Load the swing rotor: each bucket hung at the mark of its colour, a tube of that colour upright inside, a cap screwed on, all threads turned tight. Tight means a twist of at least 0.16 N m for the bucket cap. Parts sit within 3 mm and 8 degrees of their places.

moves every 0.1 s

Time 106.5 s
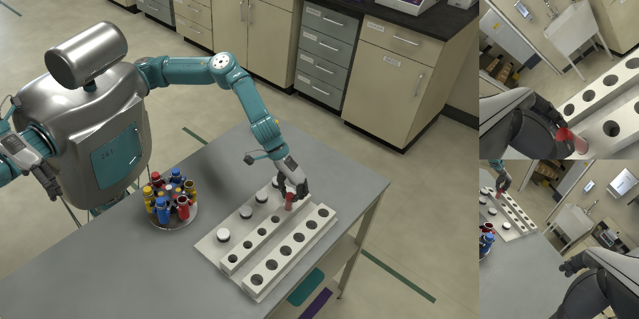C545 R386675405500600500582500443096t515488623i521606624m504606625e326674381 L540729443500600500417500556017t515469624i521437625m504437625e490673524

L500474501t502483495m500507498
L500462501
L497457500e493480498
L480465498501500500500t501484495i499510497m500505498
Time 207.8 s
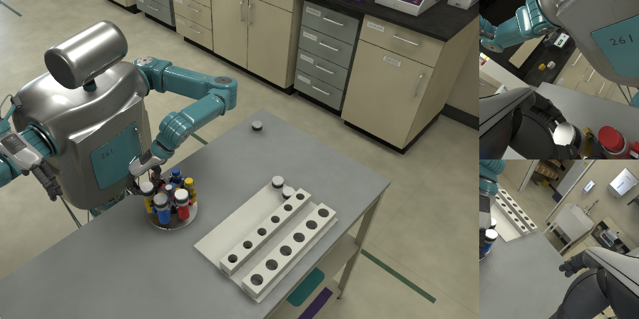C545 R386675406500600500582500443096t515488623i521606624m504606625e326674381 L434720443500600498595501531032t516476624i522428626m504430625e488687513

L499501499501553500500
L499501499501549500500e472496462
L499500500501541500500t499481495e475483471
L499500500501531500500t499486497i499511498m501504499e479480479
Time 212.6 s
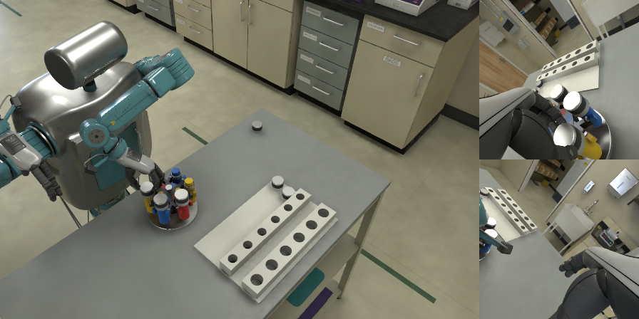C545 R385675405500600500582500443096t515488623i521606624m504606625e326674381 L434720443501600502400501509032t516477624i521430626m504430625e456653494

L500500500500554500500t501476493m500507498
L501501500500555500500t501478494i499517495
L501500500500555500500t501479495i500516496m500506499
L501500500500555501500t501480495i500515496
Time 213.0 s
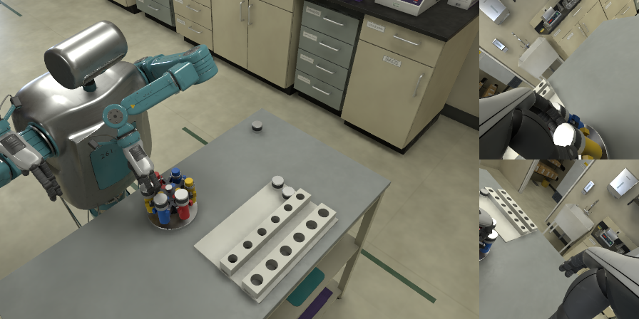C545 R385675406500600500583500443096t515488623i521606624m504606625e326674381 L434720443503600500437501578032t516477624i521430626m504430625e474657506

L501501500500554501500e538524537
L501501500500553500500t501481495i499513496m500505498
L500501500500551500500t501483496i499513497
L501501499500549501500
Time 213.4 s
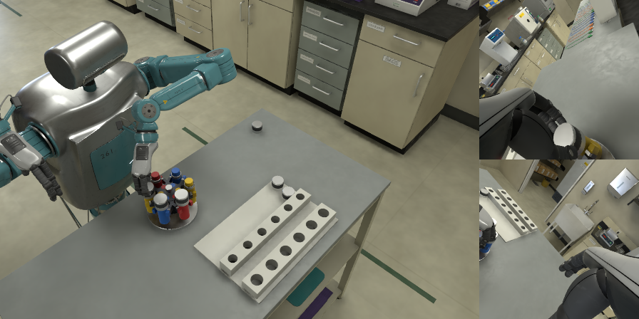C545 R385675405500600500583500443096t515488623i521606624m504606625e326674381 L434720443503600499510501599032t516477624i521430625m504430625e487667520

L501500499500547501500t501482496
L501500499500546501500
L501501499500548501500
L501501499500550501500
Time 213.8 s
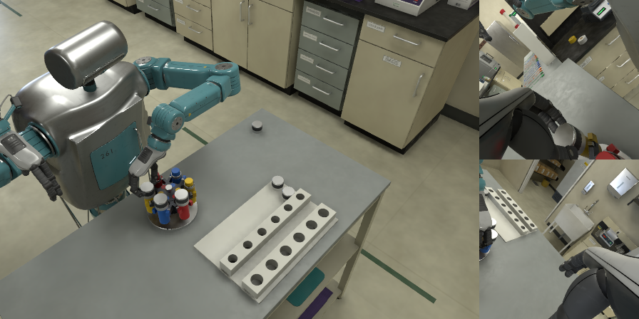C545 R385675406500600500582500443096t515488623i521606624m504606625e326674381 L434720443501600498571501570032t516478624i521430626m504430625e490681519

L500501499500552500500
L500501499500554500500
L499501499501552500500
L499501499501548500500e472495463
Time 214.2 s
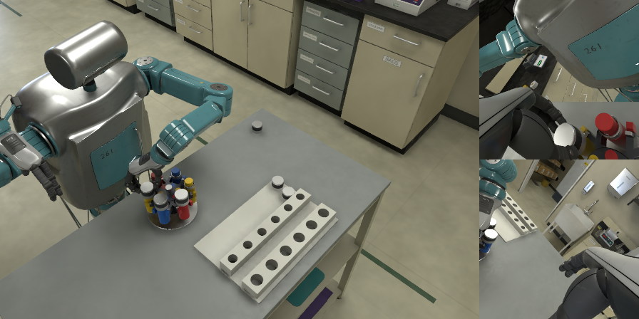C545 R386675406500600500582500443096t515488623i521606624m504606625e326674381 L434720443498600498600502501032t516478624i522430626m504430625e483689504

L499501499501540499500e474483471
L499501499501530499500t500488497i499509498m500503499e478481478
L499501500501516500500t500496500i500503500m500501500
Lt500501500i500499500m500499500
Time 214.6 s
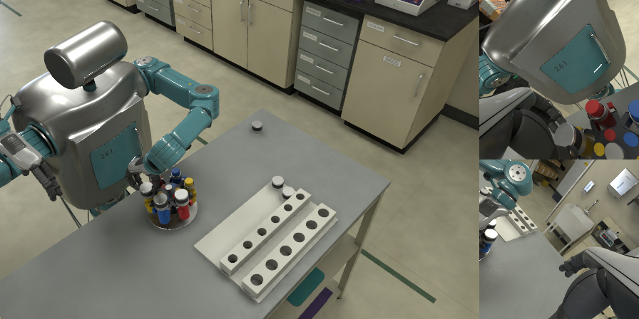C545 R385675405500600500582500443096t515488623i521606624m504606625e326674381 L434720442497600499591502459033t516478624i521429626m504430625e475684496

L500501500t500501500i500499500m500499500
L500500499500500499500t500502500i500498500m500498500
Lt500502500i500498500m500497500
L500500500t500503500i500497500
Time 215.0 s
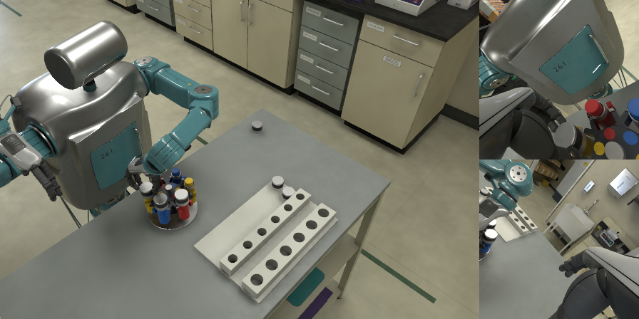C545 R385675405500600500582500443096t515488623i521606624m504606625e326674381 L434720442498600499591501458038t516481624i522427626m504428625e474683495

Lt500501500
Lt499500500m500499500
Li500500499
hold
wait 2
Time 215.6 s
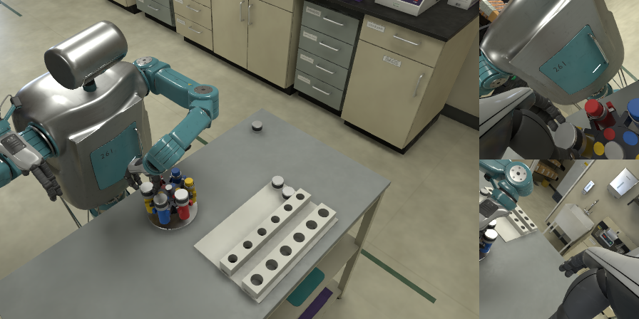C545 R385675405500600500582500443096t515488623i521606624m504606625e326674381 L434720442498600499591501458041t516482624i522425625m503426625e474683495

L500497500500490500500e507492509
L500494500500477500500
L501493501500464500500
L501495500500454500500e527489539
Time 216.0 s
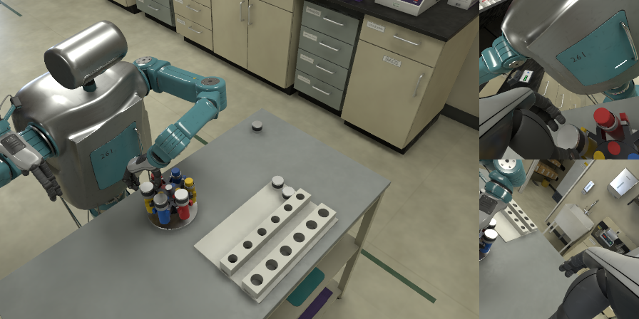C545 R386675405500600500582500443096t515488623i521606624m504606625e326674381 L434718442500600499600500496041t516482624i522425625m504426625e480681502

L501498500500447500500e525482543
L500499501499445501500e518473542
L499499501499448501500
L499499500499451501500
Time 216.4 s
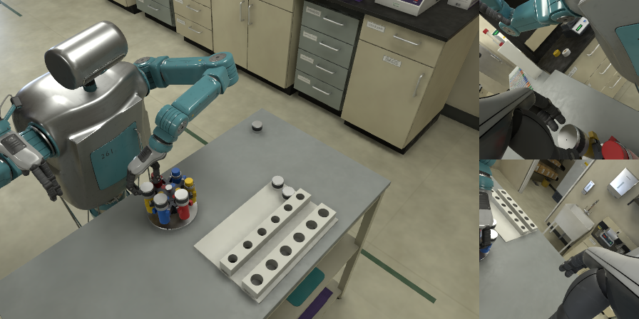C545 R386675406500600500583500443096t515488623i521606624m504606625e326674381 L434718442501600498574500567041t516482624i522425625m504426625e487670519

L499499500499454501500e485447521
L500499500499458501500
L500500501500461500500
L499500501500461500500
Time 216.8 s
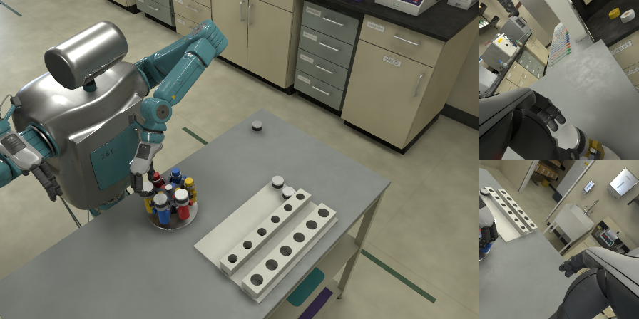C545 R386675405500600500582500443096t515488623i521606624m504606625e326674381 L434718443502600499522501598041t516482624i522425625m504426625e478647525

L499500500500460500500e471472492
L500500500499460501500e485493485
L500500499499455501500e484498477
L500499499500448500500e474497468
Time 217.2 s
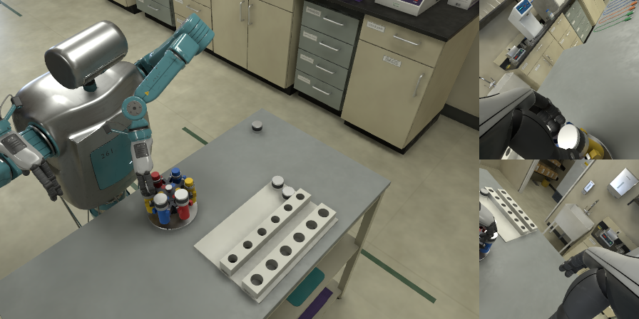C545 R386675406500600500582500443096t515488623i521606624m504606625e326674381 L434718443502600500460501592041t516482624i522425625m504426625e468640519

L499499499500444500500e470501462
L499500499500443500500e478516457
L500501500500443500500e488533453
L500501500500443500500e490541454
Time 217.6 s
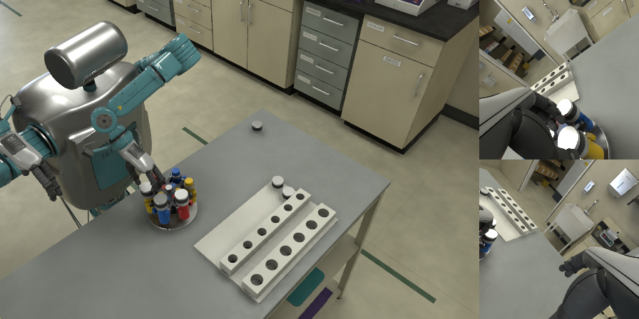C545 R386675405500600500582500443096t515488623i521606624m504606625e326674381 L434718442502600500405502532041t515482624i522425625m504426625e459646502

L499502501501446500500
L498504501501451500500t500498500i499501500m501502500
L499505501501462500500t500495500i499504500m501505500
L500507500501475500500t500495500i500504500
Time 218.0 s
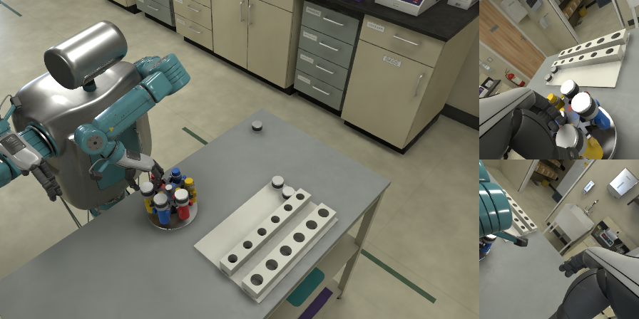C545 R385675405500600500582500443096t515488623i521606624m504606625e326674381 L434719443501600502405501469036t516479624i521427625m504429625e452655490

L500506500500487500500t500495500i500504500m500504500
L499503500500496500500t500493498i500504499m500502499
L499501500500509500500t501482496i499510498m500505498
L500501500500521500500t503472492i499517496m500508497
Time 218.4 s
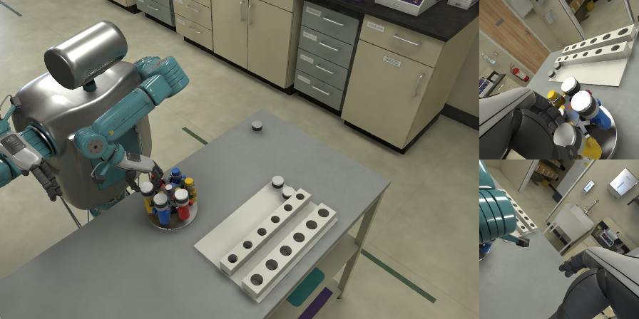C545 R385675405500600500582500443096t515488623i521606624m504606625e326674381 L434720442501600502404502471032t516476624i521428625m504430625e451657489

L501501500500534500500t502473491i499518495m500509497
L500501500500544500500t502473491i500519495m500510497
L500501500500551500500t502475492e529493524
L501501500501554500500i499518495m501510497
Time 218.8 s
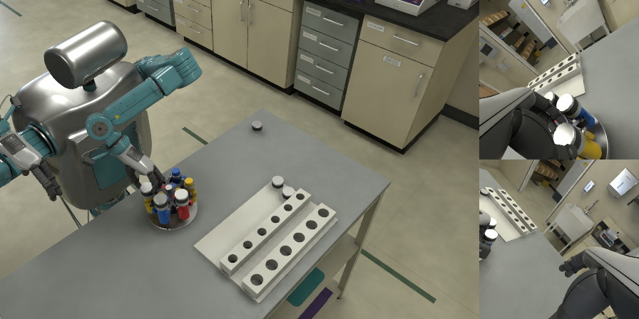C545 R385675406500600500583500443096t515488623i521606624m504606625e326674381 L434720443502600501407502536031t516476624i522429625m503431625e460654496

L501501500501555500500t501477493i499516496m501509498e545516529
L501501500500555501500t501479494i499514496m501507498
L501501500500554501500t501480495i499513497
L500501500500554500500t501481495i499512497m501506498e535521536
